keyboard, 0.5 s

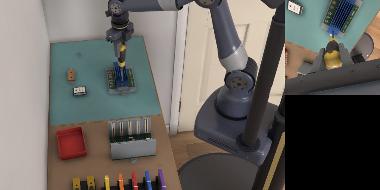R -86 1029 1334, -1 100 0, 63 1 78, 31. Base. Camera 1245, 0 69 72, 100 0 0

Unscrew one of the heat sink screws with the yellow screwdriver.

> d1 r8 w2 e40 x31
